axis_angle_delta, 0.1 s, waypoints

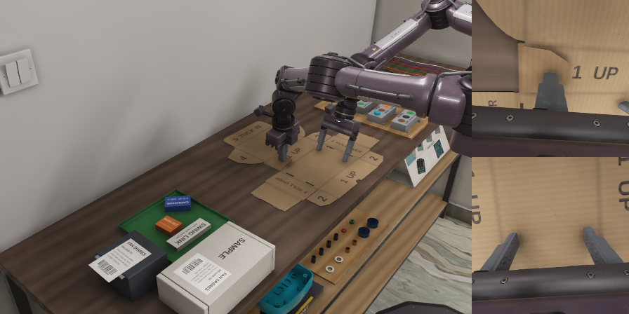R 496 -68 17, 3 35 -94, 100 -8 0, 88. L 602 61 24, 6 -14 -99, -8 -99 14, 0. Base. Camera -77 1151 823, 53 -66 -53, -79 -62 -1

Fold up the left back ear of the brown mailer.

right position: -0.1 0.0 -1.3; rotation: -0.81 0.57 0.09 0.5; gripper: 8.8
left position: 0.1 0.0 -0.5; rotation: 0.98 0.20 0.06 0.8; gripper: 0.0
base: 0.0 0.0 0.0
